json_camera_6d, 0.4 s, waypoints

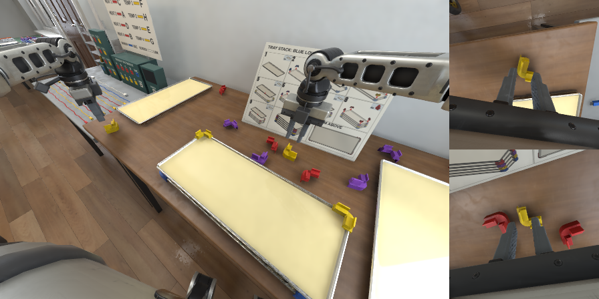R 221 -42 500, 0 70 71, 82 41 -41, 24. L -457 -124 580, 0 70 71, -51 -61 60, 24. Base. Camera 1281, 0 -70 -71
{"right": {"position": [0.221, -0.042, 0.500], "rotation": [0.578, -0.583, 0.571, 0.816, 0.410, -0.407], "gripper": 0.024}, "left": {"position": [-0.457, -0.124, 0.580], "rotation": [-0.858, 0.367, -0.359, -0.514, -0.613, 0.600], "gripper": 0.024}, "base": [0.000, 0.000, 0.000]}

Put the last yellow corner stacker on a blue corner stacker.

{"right": {"position": [0.221, -0.011, 0.532], "rotation": [0.578, -0.580, 0.574, 0.816, 0.416, -0.402], "gripper": 0.024}, "left": {"position": [-0.457, -0.094, 0.612], "rotation": [-0.858, 0.367, -0.359, -0.514, -0.613, 0.601], "gripper": 0.024}, "base": [0.000, 0.000, 0.000]}
